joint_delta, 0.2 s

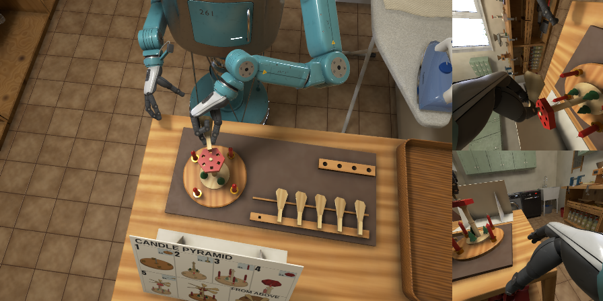R joints -28 0 -3 144 6 -49 52, 367 -168 86, 46 59 -66, 81 -58 4, 96, tips 15 -12 123, 21 106 124, 4 106 125. L joints 66 20 -61 113 29 -71 -21, 545 -8 233, 75 11 -65, -15 99 0, 2, tips 15 -34 124, 16 -57 126, 6 -45 65. Torso joints 302. Base. Camera 852 85 1034, -33 -5 -94, -7 100 -3

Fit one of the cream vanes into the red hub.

R500500500500499500500500 L502512513483557527473499t501493498i501507498m500500500
